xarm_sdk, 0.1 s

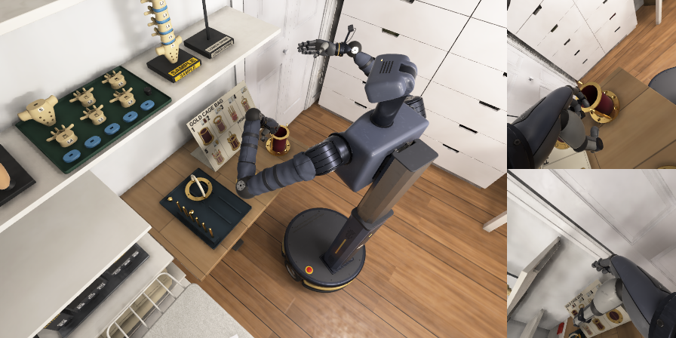R 601 -123 1273, 1 100 -4, 100 -1 -9, 96, tips 15 -12 123, 21 106 124, 4 106 125, -13 107 122, -28 104 102. L 443 182 987, -1 3 -100, -20 98 3, 26, tips 16 -18 107, 16 -76 107, 7 -44 74, -10 -40 66, -21 -39 59. Base. Camera -312 752 2058, 48 -30 -82, -53 -85 0
right.set_servo_cartesian([600.7, -123.2, 1272.7, -114.2, -84.6, 23.7])
right.set_gripper_position(850)
right.move_thumb(14.9, -12.0, 123.1)
right.move_index(21.1, 105.6, 124.2)
right.move_middle(3.9, 106.3, 125.3)
right.move_ring(-12.5, 106.7, 121.6)
right.move_little(-28.1, 104.4, 102.2)
left.set_servo_cartesian([442.6, 182.4, 987.0, 178.2, -0.2, -168.3])
left.set_gripper_position(234)
left.move_thumb(16.4, -18.4, 106.9)
left.move_index(16.2, -75.8, 107.5)
left.move_middle(6.6, -43.7, 74.0)
left.move_ring(-9.7, -40.0, 65.8)
left.move_little(-21.5, -39.4, 59.2)
base.move(0.0, 0.0, 0.0)

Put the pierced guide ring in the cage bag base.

right.set_servo_cartesian([600.6, -123.1, 1272.7, -114.3, -84.6, 23.6])
left.set_servo_cartesian([426.8, 222.8, 966.9, 179.0, -0.2, -164.8])
left.set_gripper_position(192)
left.move_thumb(16.4, -24.4, 104.9)
left.move_index(17.1, -69.8, 105.5)
left.move_middle(6.6, -43.7, 72.0)
left.move_ring(-9.7, -41.0, 63.8)
left.move_little(-20.8, -39.5, 58.5)
base.move(0.1, 0.0, 0.0)
